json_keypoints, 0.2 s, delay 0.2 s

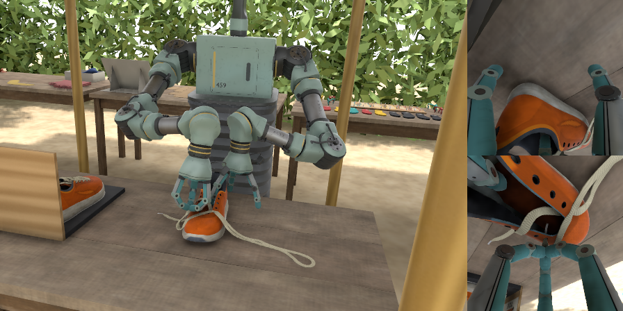R 534 -51 61, 19 -12 -98, 97 15 17, 0, tips 0 -6 134, 7 4 134, -6 4 135. L 380 51 37, 6 -7 -100, 27 96 -5, 142, tips 0 82 147, 70 -41 147, -71 -41 147. Base. Camera 1448 172 535, -94 -11 -32, -13 99 5
{"right": {"points": [512.2, -36.1, 178.2, 524.7, -52.1, 59.5, 544.2, -49.2, 62.9], "thumb": [0.0, -6.3, 134.4], "index": [6.7, 3.7, 134.2], "middle": [-5.9, 3.7, 134.7]}, "left": {"points": [371.9, 59.3, 156.9, 401.6, 128.6, 33.3, 357.5, -27.1, 41.6], "thumb": [0.0, 82.4, 147.0], "index": [70.5, -40.7, 146.5], "middle": [-70.7, -41.0, 146.7]}, "base": [0.0, 0.0, 0.000]}

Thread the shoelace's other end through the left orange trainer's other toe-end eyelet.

{"right": {"points": [511.1, -34.9, 176.7, 523.6, -50.9, 58.0, 543.1, -47.9, 61.3], "thumb": [0.0, 0.7, 128.8], "index": [-2.2, -1.1, 127.9], "middle": [3.2, -2.2, 127.4]}, "left": {"points": [372.1, 59.2, 164.7, 401.5, 128.9, 41.2, 357.6, -27.0, 49.2], "thumb": [0.0, 82.6, 146.7], "index": [70.7, -41.0, 146.7], "middle": [-72.1, -40.3, 146.6]}}
